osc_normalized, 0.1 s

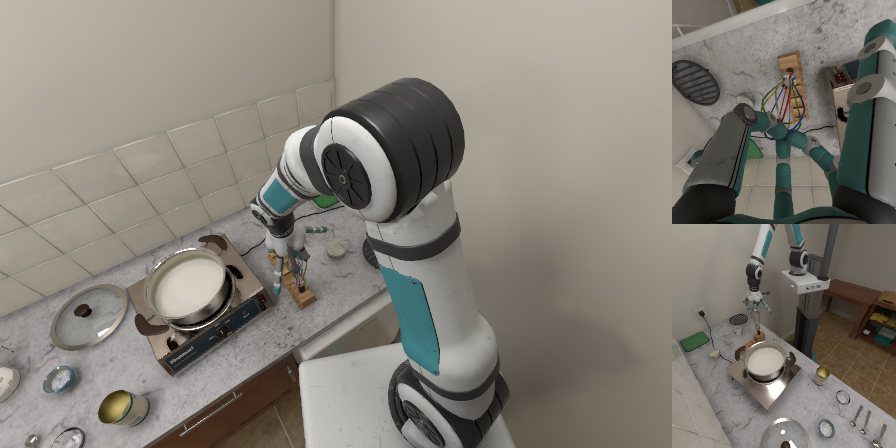R 487 211 288, 14 -7 -99, 69 72 4, 3, tips 0 -9 133, 110 -36 132, 7 8 133, -7 7 133, -107 -35 134. Base. Camera 16 175 1001, 61 -11 -79, -18 -98 0

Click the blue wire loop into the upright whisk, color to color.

[-0.003, -0.006, -0.014, 0.000, 0.000, 0.000, 1.00, 0.000, 0.000, 0.000, 0.000, 0.000, 0.000, 0.000, 0.000, 0.000, 0.000, 0.000, 0.000, 0.000, 0.000, 0.000, 0.000, 0.000, 0.000]
